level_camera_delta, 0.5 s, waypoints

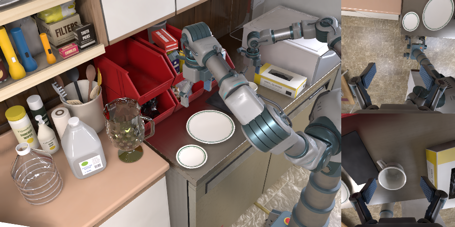R 363 1049 1446, 0 100 0, 83 0 56, 96. L 48 678 836, 0 100 0, 71 0 70, 96. Base. Camera 1158, -3 66 75, 100 5 0

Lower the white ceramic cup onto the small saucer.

R496561468500500500500 L500500499500500500500 B500500500
